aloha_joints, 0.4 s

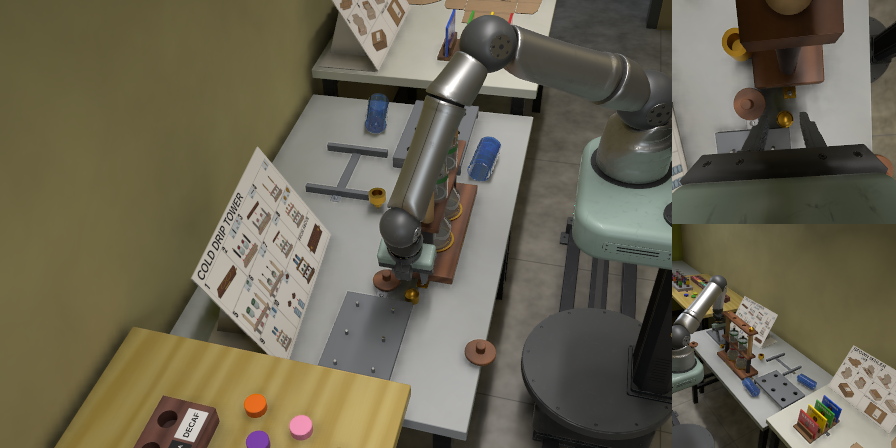R joints -25 56 24 94 -43 57 164, 447 300 75, 0 -34 -94, -100 0 0, 44. Torso joints 538. Camera 178 1348 1217, 28 -69 -67, -95 -30 -8
[-0.445, 0.980, 0.424, 1.639, -0.751, 0.987, 2.861, 0.40, 0.538]

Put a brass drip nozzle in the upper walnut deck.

[-0.486, 1.002, 0.365, 1.630, -0.724, 0.940, 2.846, 0.40, 0.539]
